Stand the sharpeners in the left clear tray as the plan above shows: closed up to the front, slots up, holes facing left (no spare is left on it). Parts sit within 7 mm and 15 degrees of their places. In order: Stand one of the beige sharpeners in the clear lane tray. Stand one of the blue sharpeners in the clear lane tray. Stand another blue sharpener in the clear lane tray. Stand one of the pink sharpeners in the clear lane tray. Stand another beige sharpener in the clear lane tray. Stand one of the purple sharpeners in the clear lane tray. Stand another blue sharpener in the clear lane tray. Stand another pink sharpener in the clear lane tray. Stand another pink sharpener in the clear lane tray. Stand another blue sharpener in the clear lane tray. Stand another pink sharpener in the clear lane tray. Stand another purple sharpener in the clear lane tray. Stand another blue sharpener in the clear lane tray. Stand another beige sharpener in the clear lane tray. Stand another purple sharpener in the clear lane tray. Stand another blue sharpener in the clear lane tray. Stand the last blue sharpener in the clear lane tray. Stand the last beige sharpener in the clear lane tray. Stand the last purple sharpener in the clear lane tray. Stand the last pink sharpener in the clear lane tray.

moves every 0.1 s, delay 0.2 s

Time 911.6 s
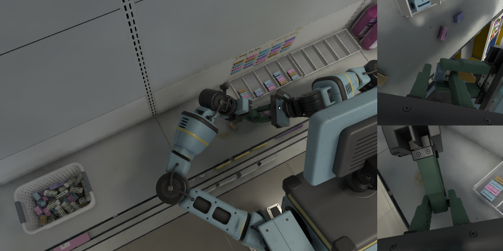C570 R560771356423564502503500600028e668755391 L564773356576565497564424497031e490751289

L490492500
L482485500
L475480500499499501500
R502501506498503497500 L475483499496497505500
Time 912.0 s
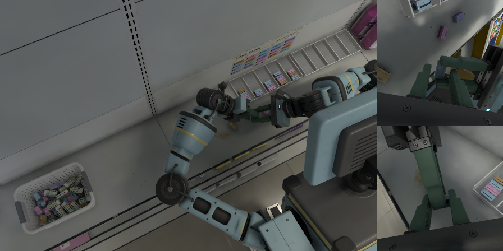C570 R560771356423564502503500600028e668755391 L561771356576564497564424497031e490750289

R505503516494508493500 L481494498493493511500
R510504528490514488500 L488505498490489517500
R514505539487519484500 L491512497489485521500e501477499
R516505545487523481500 L493514497489483522500e503476502
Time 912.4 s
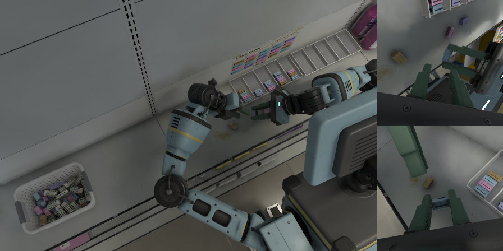C570 R561772361428570504512506599028e668754391 L552766356569572497572431507031e489745287

R517507546487525480500 L493514496490483522500
R517506545489527481500 L493514496492482522500
R517505546491528482500 L492513497493481522500
R517505545493528482500 L492513496495481522500
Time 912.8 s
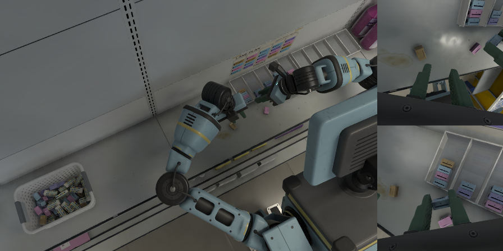C570 R568775380453588509547516587028e667749391 L549772355542591499585461535031e490736287

R517505545495528482500 L492513496496480522500
R515503538498524485500 L493511497498482519500
R510502526499517489500 L494507498499486514500
R506501515500510494500 L497504498500492509500
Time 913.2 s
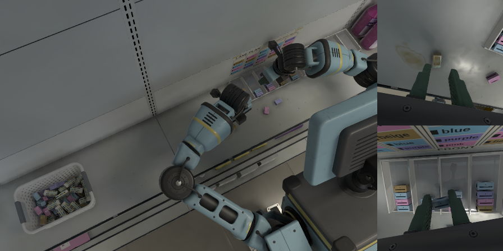C570 R575777399482597514581507558028e661743390 L545778353511599500579491561031e493729290

L499502499500497504500
hold
L500500500
hold
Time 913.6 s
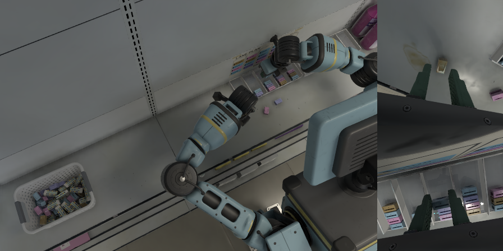C570 R578778405492599515588500547028e657740389 L544779353500600501573500568031e495726292

R499501500 L501502500
R499502500 L503506500500499500500
R499504500 L504511500
R499506501 L503516501
R499510500 L502517501
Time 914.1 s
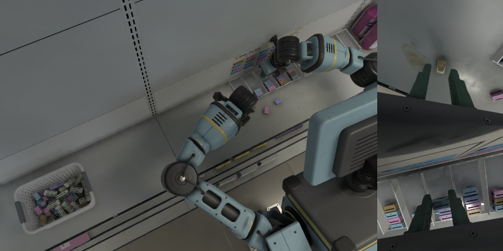C570 R577778405492599515588500547028e657740389 L544780353500600500573500569031e495726293

R500514499 L501515500e500502501
R501516499 L500511500e500500500
R501515499 Le500500500
R501513498 L500502500
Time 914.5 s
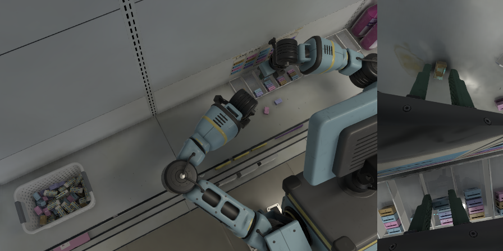C570 R577782405491599515588500548028e658743389 L545787353500600500572500569031e495729294

R500508499
R500504500
hold
hold
